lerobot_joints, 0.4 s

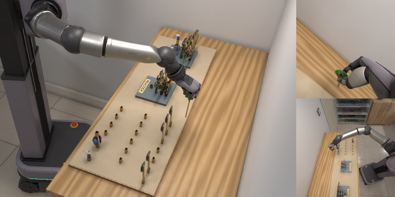R joints 118 54 48 63 -75 -44 31, 636 -391 180, 6 19 -98, 92 -38 -1, 1, tips 14 29 104, 15 47 106, 6 38 53, -9 36 47. Torso joints 766. Base. Camera 447 -1345 1015, 3 74 -67, 100 1 6
{"j1.pos": 117.8, "j2.pos": 54.4, "j3.pos": 48.0, "j4.pos": 62.9, "j5.pos": -74.8, "j6.pos": -44.0, "j7.pos": 30.7, "grip.pos": 1, "thumb_x.pos": 13.6, "thumb_y.pos": 29.2, "thumb_z.pos": 104.3, "index_x.pos": 14.5, "index_y.pos": 47.3, "index_z.pos": 105.6, "middle_x.pos": 5.6, "middle_y.pos": 37.9, "middle_z.pos": 52.9, "ring_x.pos": -8.7, "ring_y.pos": 36.3, "ring_z.pos": 46.7, "t1.pos": 766.3, "forward.pos": 0.0, "left.pos": 0.0, "turn_left.pos": 0.0}

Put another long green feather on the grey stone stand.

{"j1.pos": 116.5, "j2.pos": 33.5, "j3.pos": 42.2, "j4.pos": 63.9, "j5.pos": -88.6, "j6.pos": -50.6, "j7.pos": 52.9, "grip.pos": 0, "thumb_x.pos": 15.6, "thumb_y.pos": 40.3, "thumb_z.pos": 101.0, "index_x.pos": 15.8, "index_y.pos": 36.0, "index_z.pos": 101.4, "middle_x.pos": 5.6, "middle_y.pos": 38.1, "middle_z.pos": 52.6, "ring_x.pos": -8.7, "ring_y.pos": 36.5, "ring_z.pos": 46.4, "t1.pos": 767.2, "forward.pos": 0.0, "left.pos": 0.1, "turn_left.pos": 0.0}
